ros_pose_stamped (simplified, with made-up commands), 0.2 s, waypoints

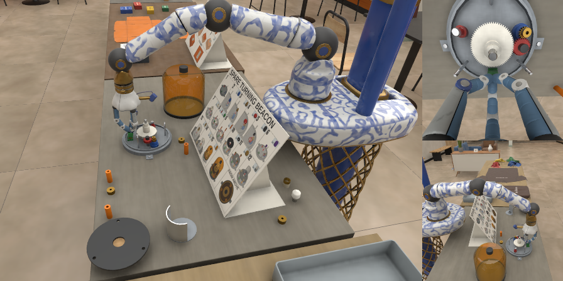R 680 -77 63, 0 1 -100, 52 86 1, 0, tips 0 -8 147, 6 4 147, -6 3 146. Base. Camera 635 894 722, -20 -77 -60, -97 23 4
pose: {position: {x: 0.6802, y: -0.0767, z: 0.0631}, orientation: {x: -0.269, y: -0.963, z: -0.007, w: 0.001}}
gripper: {position: 0.0000}
thumb: {thumb_x: 0.0000, thumb_y: -0.0077, thumb_z: 0.1467}
index: {index_x: 0.0063, index_y: 0.0035, index_z: 0.1468}
middle: {middle_x: -0.0064, middle_y: 0.0035, middle_z: 0.1461}
base: {forward: 0.0000, left: 0.0000, turn_left: 0.000}

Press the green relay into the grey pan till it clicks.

pose: {position: {x: 0.6812, y: -0.0765, z: 0.0578}, orientation: {x: -0.269, y: -0.963, z: -0.006, w: 0.002}}
thumb: {thumb_x: 0.0000, thumb_y: -0.0037, thumb_z: 0.1448}
index: {index_x: 0.0009, index_y: 0.0004, index_z: 0.1435}
middle: {middle_x: -0.0022, middle_y: 0.0012, middle_z: 0.1437}
base: {forward: -0.0001, left: -0.0001, turn_left: 0.000}
